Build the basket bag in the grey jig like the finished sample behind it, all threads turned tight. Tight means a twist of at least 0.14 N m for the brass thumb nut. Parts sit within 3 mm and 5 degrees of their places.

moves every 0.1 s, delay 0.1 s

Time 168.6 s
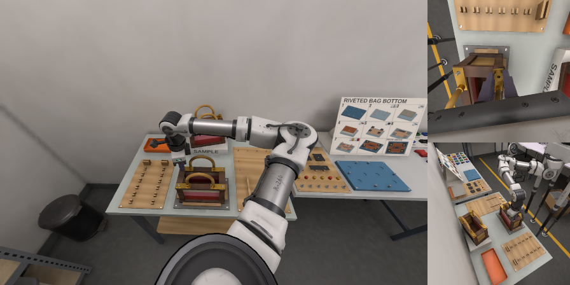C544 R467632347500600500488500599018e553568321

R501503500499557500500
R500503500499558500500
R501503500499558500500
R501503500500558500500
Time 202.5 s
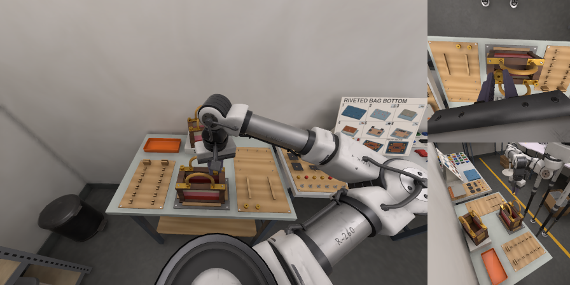C544 R500605324501600500404501471018e580562288

R444500504500461501500
R444501503500461500500
R448503503501464501500
R463513503501475501500
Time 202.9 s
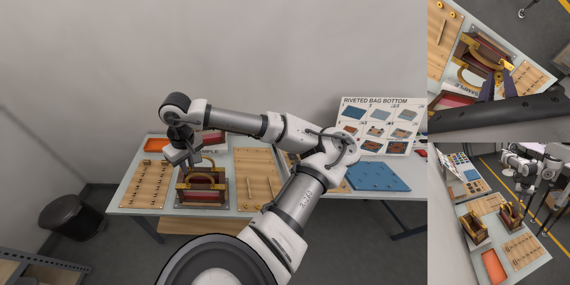C544 R474605325501600499440500420018e559563315

R481524502500487501500
R494531501500495500500
R499533500
R500530500
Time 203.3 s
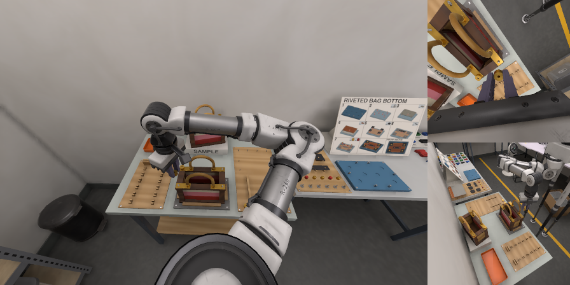C544 R466613326500600500455500411018e555568319

R501524500
R501513500
hold
R500500500
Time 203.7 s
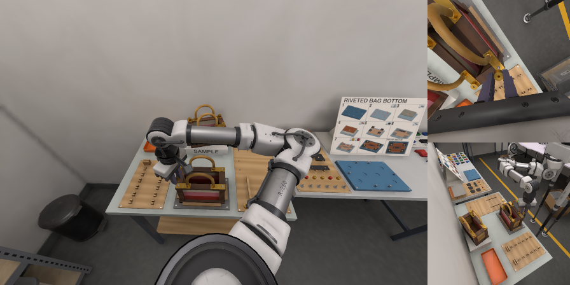C544 R466623326500600500455500411018e556572319

hold
hold
R500502500
R500505500
R500506500
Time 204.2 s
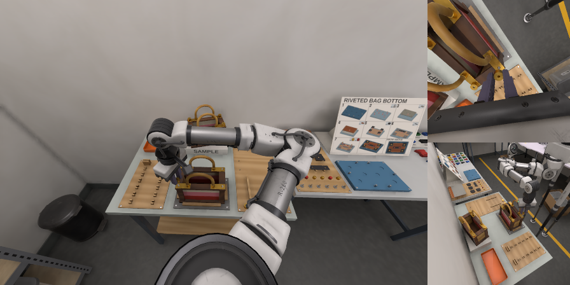C544 R466624326500600500455500411018e556573319

R500506500
R500506500
R500506500
R500506500
